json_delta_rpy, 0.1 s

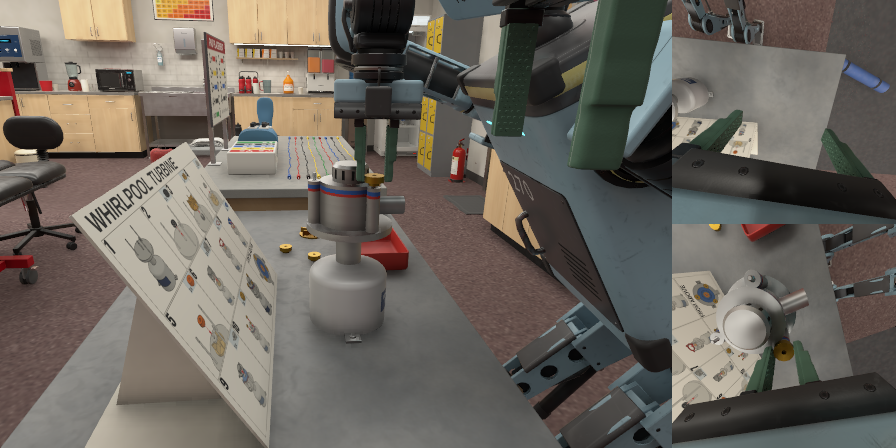R 375 96 252, 0 0 -100, -100 3 0, 27. L 295 418 348, 0 0 -100, 0 100 0, 110. Base. Camera 408 682 375, 3 -95 -32, -100 -4 1

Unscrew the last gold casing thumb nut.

{"right": {"rotation": {"roll": 0.1, "pitch": 0.0, "yaw": 11.5}, "grip": 0.15}}
